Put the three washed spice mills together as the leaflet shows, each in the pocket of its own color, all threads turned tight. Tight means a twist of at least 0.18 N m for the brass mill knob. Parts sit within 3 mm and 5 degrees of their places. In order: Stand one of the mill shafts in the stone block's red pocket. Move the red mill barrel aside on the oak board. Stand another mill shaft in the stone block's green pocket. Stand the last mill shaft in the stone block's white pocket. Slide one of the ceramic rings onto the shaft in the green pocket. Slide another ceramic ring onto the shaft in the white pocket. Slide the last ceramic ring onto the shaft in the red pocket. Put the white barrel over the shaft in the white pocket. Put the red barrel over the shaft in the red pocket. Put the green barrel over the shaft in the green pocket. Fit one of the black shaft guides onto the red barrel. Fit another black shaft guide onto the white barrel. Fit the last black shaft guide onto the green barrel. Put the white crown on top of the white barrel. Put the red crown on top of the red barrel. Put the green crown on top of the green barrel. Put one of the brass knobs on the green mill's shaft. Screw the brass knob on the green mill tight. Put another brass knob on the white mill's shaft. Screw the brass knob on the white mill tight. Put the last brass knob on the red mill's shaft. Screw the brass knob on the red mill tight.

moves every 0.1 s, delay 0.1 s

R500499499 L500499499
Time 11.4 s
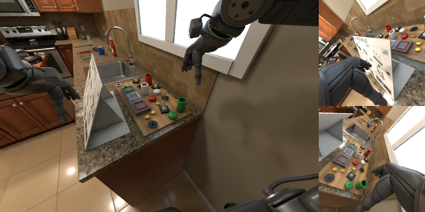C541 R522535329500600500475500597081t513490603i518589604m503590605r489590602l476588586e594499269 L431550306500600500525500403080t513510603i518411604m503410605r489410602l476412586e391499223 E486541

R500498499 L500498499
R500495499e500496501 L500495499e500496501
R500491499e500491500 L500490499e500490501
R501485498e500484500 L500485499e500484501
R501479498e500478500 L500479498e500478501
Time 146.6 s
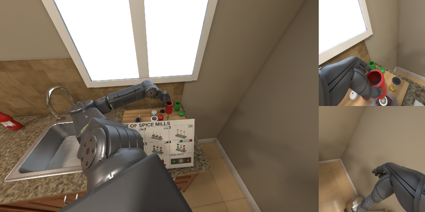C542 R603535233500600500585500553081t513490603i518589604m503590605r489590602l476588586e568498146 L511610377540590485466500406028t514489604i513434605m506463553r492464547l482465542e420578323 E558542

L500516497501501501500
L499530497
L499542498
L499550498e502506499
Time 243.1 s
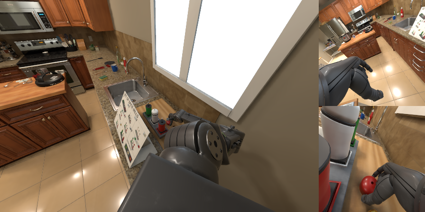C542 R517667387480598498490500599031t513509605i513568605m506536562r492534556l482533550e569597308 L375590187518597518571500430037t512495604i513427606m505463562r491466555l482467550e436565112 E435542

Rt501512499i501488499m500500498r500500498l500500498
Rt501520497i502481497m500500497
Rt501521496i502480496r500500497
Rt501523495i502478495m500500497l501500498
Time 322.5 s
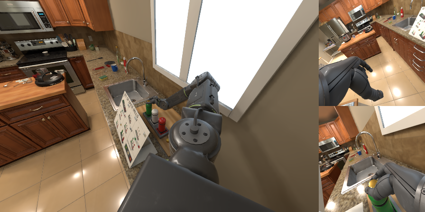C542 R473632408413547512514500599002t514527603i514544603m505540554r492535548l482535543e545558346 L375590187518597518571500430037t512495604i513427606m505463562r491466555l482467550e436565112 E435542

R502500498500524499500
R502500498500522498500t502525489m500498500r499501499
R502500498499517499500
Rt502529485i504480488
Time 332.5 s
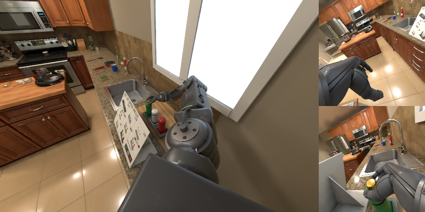C542 R474632407420549465460500591014t513521604i513558605m505537562r492534555l482533550e535564349 L375590187518597518571500430037t512495604i513427606m505463562r491466555l482467550e436565112 E435542

Rt499503500i500495500
Rt500504500i501494500
Ri501494500
Rt499504500
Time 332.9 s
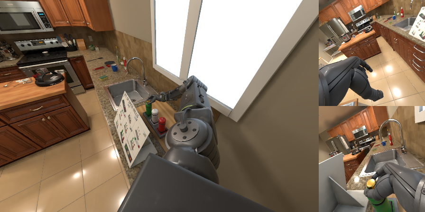C542 R474632407420549465460500591009t513523604i513554606m505537562r492534555l482533550e535564349 L375590187518597518571500430037t512495604i513427606m505463562r491466555l482467550e436565112 E435542

Rt500513496i502485495
Rt503531486i506469483m500500498r500500498l500500498
Rt505542474i509460470m501500497
Rt503534481i507467478r500500497l501500498
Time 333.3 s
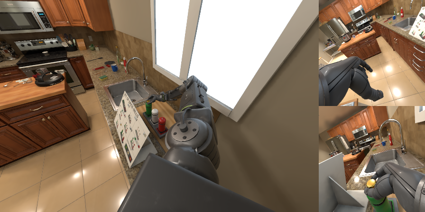C542 R474632407420549465460500591004t514526604i514549605m505537561r492534555l482533549e535564349 L375590187518597518571500430037t512495604i513427606m505463562r491466555l482467550e436565112 E435542

R501499499500504501500t503534480i506470480m500500498l501501498
R501499499500509501500t503537477i507468477m500500498r500500498
R501499498501516500500t503535480i506471481m500500498r500500498l500500498
R501499498501520500500t503537477i506470478m500500499r500500498l500500498
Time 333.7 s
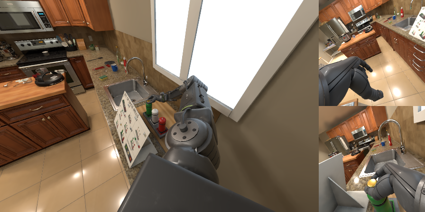C542 R473632407419548467462500593001t515528603i515545603m505539557r492534552l483534547e536563348 L376590187518597518571500430037t512495604i513427606m505463562r491466555l482467550e437565112 E435542

R502498498500523499500t504540473i507468475r500500498
R502498497499524499500r500500498l500500498
R502498497499525499500r500501498
R501498497499525499500l500501499
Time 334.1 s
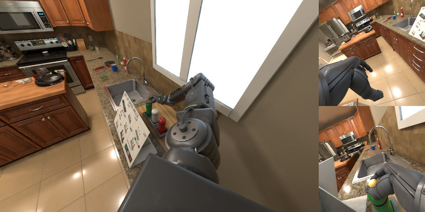C542 R473632408413547487484499599001t515529603i515542602m505542555r492533550l482534545e542560347 L376590187518597518571500430037t512495604i513427606m505463562r491466555l482467550e436565112 E435542

R502499497500526499500
R502499497499526499500
R502499497499526499500i507470477r500501499l500501499
R502499498499526499500
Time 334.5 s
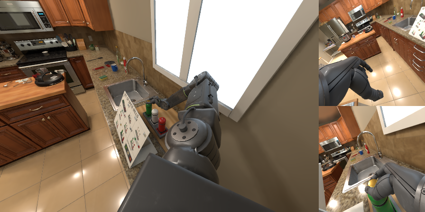C542 R473632408412547510511500599001t515528603i515542602m505542555r492534548l482535544e544558346 L375590187518597518571500430037t512495604i513427606m505463562r491466555l482467550e436565112 E435542

R502500498500525499500
R502500498500523499500
R503500498500517499500t506541472r499501499
R503500498499511499500
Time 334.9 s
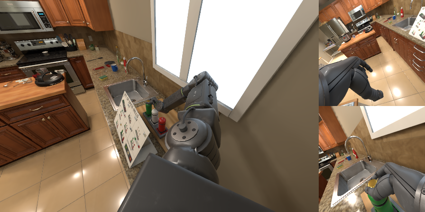C542 R473632408418547531535500594002t514527603i515542602m505542556r492535547l482535543e543558347 L375590187518597518571500430037t512495604i513427606m505463562r491466555l482467550e436565112 E435542

R502500499
R502500499
hold
hold
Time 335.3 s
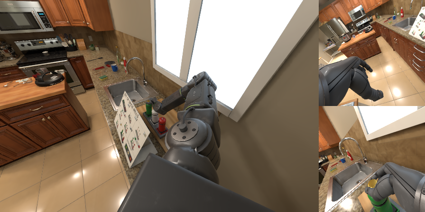C542 R473632409421548537543500591002t514527603i515542602m505542556r491536547l482535543e543558347 L376590187518597518571500430037t512495604i513427606m505463562r491466555l482467550e436565112 E435542

Rt504530485i504479487m500499500
R503500499500502499500t501508498i501494498m500500501
R504499499t500499500i500501500
R505499498t500499500i500501500
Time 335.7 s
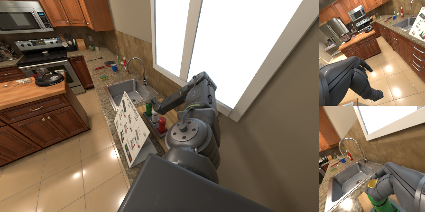C542 R473632409421548538543500590004t514526603i515542603m505542556r491536547l482535543e543558347 L375590187518597518571500430037t512495604i513427606m505463562r491466555l482467550e436565112 E435542

R504498498t499499499i499501499
R504498498t499499499i499501499
R503498498t499494500i499510501m500498502r500500501l500499501
R503498499t498490501i498518502m500496504r500498505l501498504
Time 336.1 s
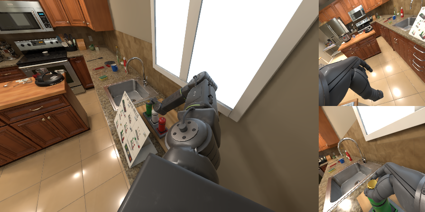C542 R474632408421548539544500590008t514523603i515545603m505542556r491536547l482535543e543558347 L375590187518597518571500430037t512495604i513427606m505463562r491466555l482467550e436565112 E435542

Rt498490502i498520502r500499504l500499503
Rt499496501i498514500m500497503l501498503
Rt500501500i499503500m500498502r500498503l500499504
Rt500503500i500498500
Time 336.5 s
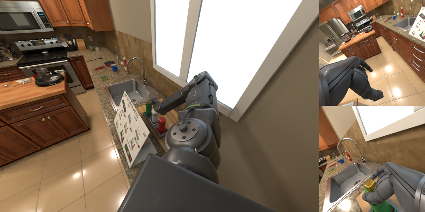C542 R475631408422549539544500590026t512513604i513565605m505538560r491535551l482534546e543558347 L375590187518597518571500430037t512495604i513427606m505463562r491466555l482467550e436565112 E435542

Ri500496501m500499501r500499503
hold
Rl501500501
Rr500501501
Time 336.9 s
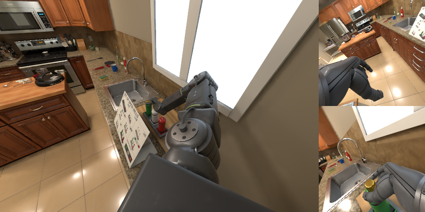C542 R475631408422549539544500590021t513516604i513563606m505536562r491533554l482533549e543558347 L375590187518597518571500430037t512495604i513427606m505463562r491466555l482467550e436565112 E435542

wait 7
R500499499
hold
Re498499501
hold
hold
Re500501500
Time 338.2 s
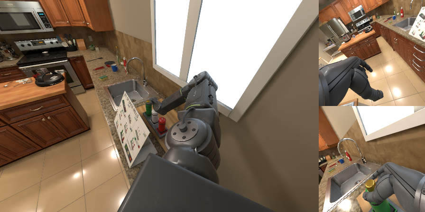C542 R474632408422549539544500590021t512516604i513563606m505536562r491534555l482533550e543558347 L375590187518597518571500430037t512495604i513427606m505463562r491466555l482467550e436565112 E435542

Re500501500
Re493494503
Re499500501
Re474479510
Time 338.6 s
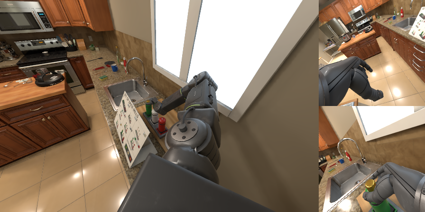C542 R474631408422548539544500590021t512516604i513563606m505536562r491534555l482533550e543558347 L375590187518597518571500430037t512495604i513427606m505463562r491466555l482467550e436565112 E435542

Re468476512
hold
hold
hold
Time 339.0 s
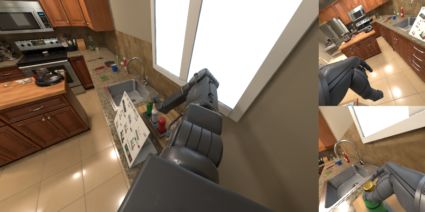C542 R480630411424549542548498588022t512515604i513563606m505536562r491534555l482533550e543554347 L375590187518597518571500430037t512495604i513427606m505463562r491466555l482467550e436565112 E435542

R478511487
hold
hold
hold
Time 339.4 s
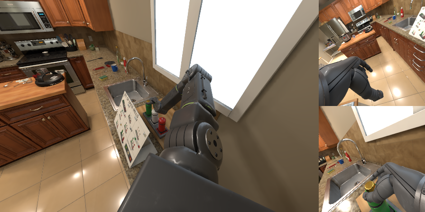C542 R475631409422549539545500589021t512516604i513563606m505536562r491534555l482533550e536552349 L375590187518597518571500430037t512495604i513427606m505463562r491466555l482467550e436565112 E435542

R502491498500499500500
R502481498499497498500
R503471494498494496500
R508466488497491493500
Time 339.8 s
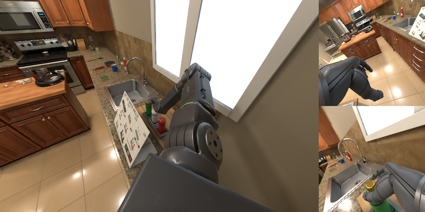C542 R474630408421549538544500590021t512516604i513563606m505536562r491534555l482533550e534549350 L375590187518597518571500430037t512495604i513427606m505463562r491466555l482467550e436565112 E435542

R517473477496487490500
R524483468496484487500
R529494460496482485500e489461490
R530500457496481484500e490468490
